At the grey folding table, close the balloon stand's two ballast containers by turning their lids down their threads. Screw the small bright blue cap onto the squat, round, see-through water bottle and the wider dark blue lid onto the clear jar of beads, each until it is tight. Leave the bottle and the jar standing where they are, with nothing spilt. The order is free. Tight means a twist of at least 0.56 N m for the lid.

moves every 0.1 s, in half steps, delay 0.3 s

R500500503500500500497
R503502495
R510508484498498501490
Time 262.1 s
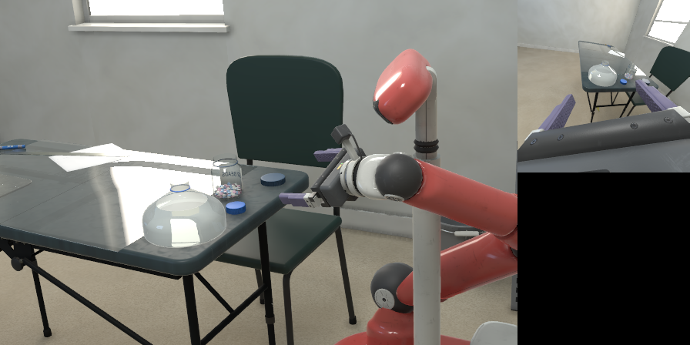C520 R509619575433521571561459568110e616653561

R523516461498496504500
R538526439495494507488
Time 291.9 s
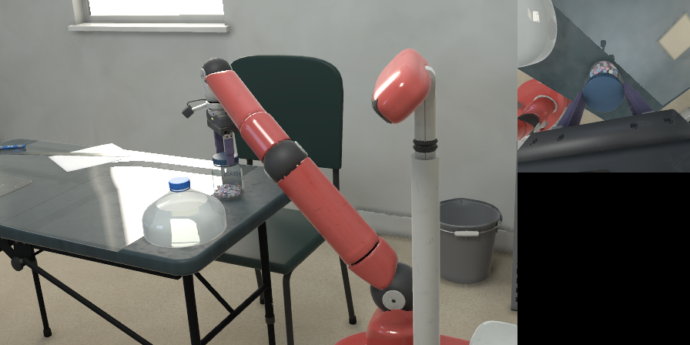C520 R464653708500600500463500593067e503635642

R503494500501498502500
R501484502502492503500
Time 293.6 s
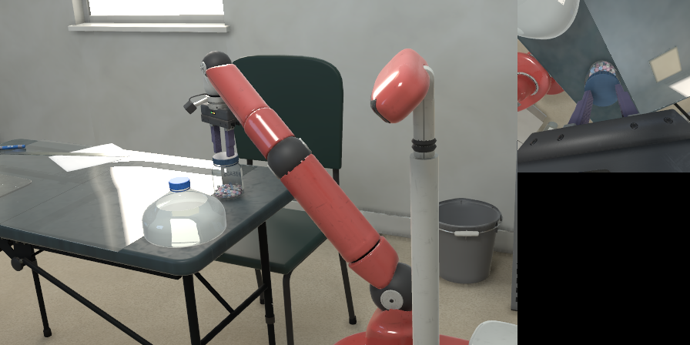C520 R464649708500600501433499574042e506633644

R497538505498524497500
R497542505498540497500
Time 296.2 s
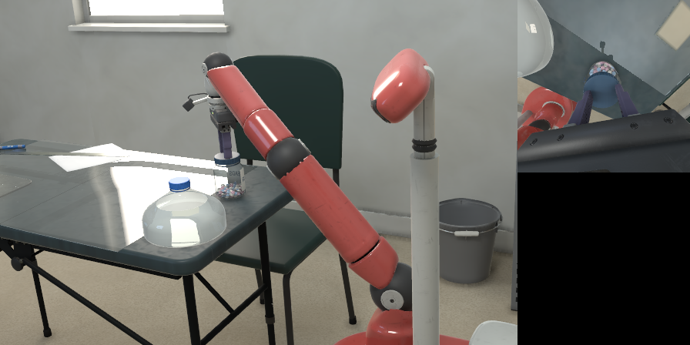C520 R465649709497600503476496597047e506632642

R516432488528500529536
R518436483526500526500
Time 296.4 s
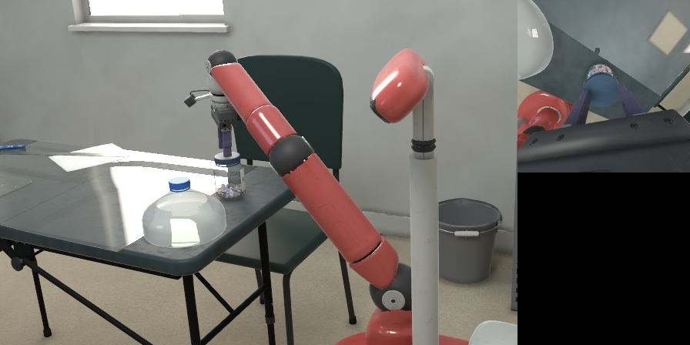C520 R465644709488599511476486596065e510628636

R519440485524500524520
R516450488519500521500
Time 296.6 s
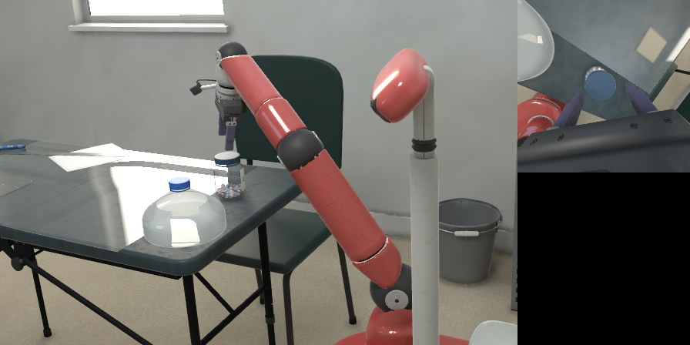C520 R466637707478595521478474594090e515623628

R512466493513500513500
R507482499508500507500
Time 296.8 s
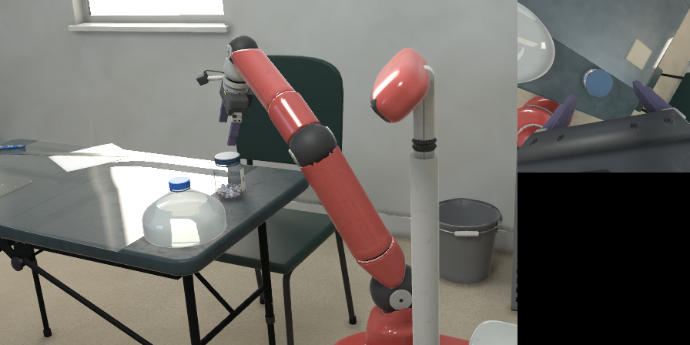C520 R468630705470591530481464591110e522619621

hold
hold
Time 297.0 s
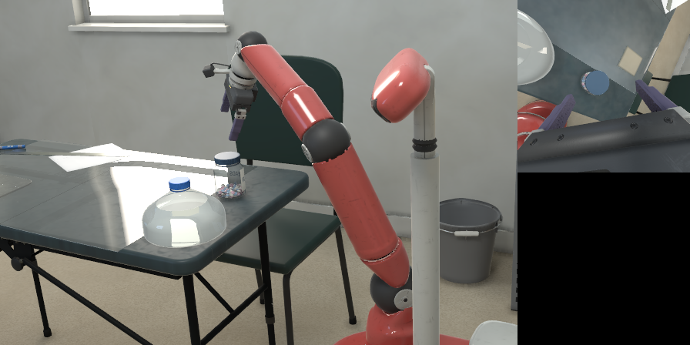C520 R469626705465587534483459589110e527617618

hold
hold
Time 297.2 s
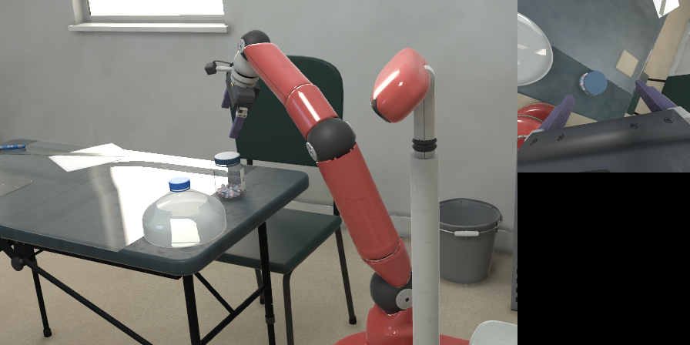C520 R469626705464586535484457589110e528616617

hold
hold
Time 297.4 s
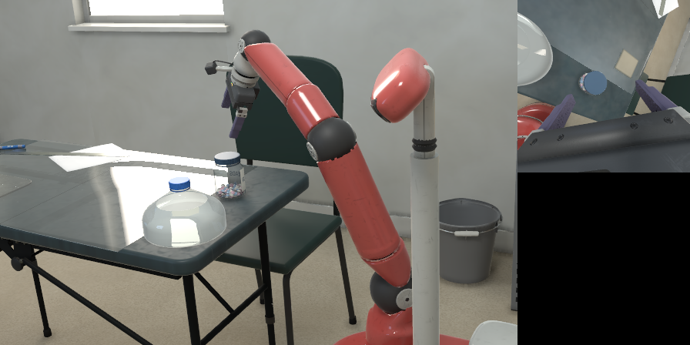C520 R469626705464586535484457589110e528616617

hold
hold
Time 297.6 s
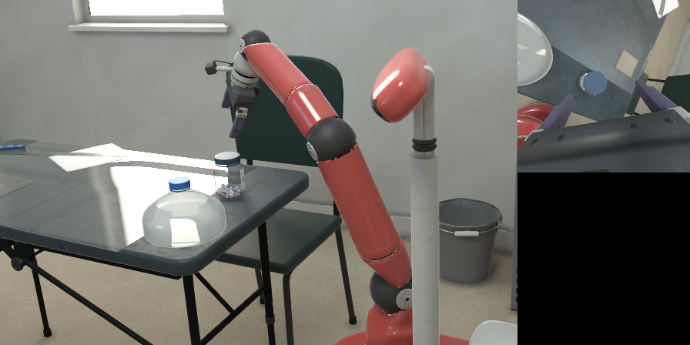C520 R469626705464586535484457589110e528616617

hold
hold
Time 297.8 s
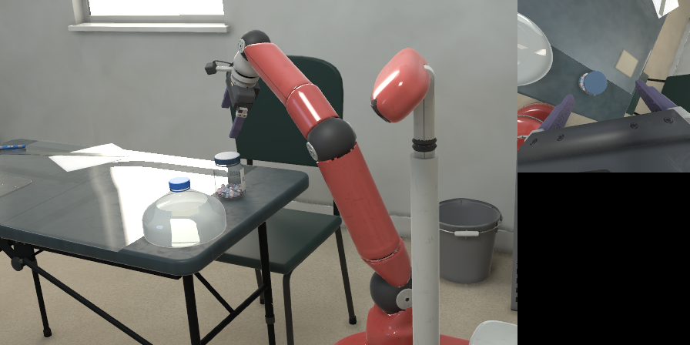C520 R469626705464586535484457589110e528616617

hold
hold
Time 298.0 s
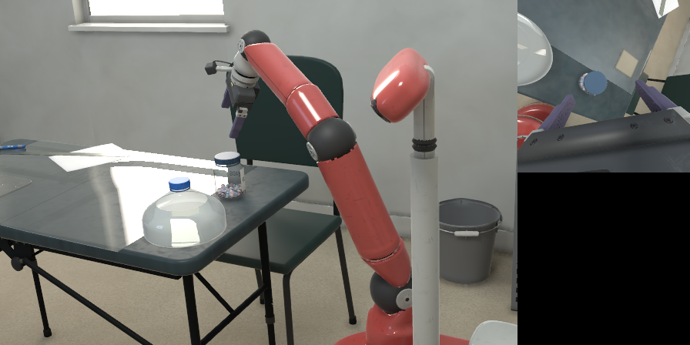C520 R469626705464586535484457589110e528616617

done
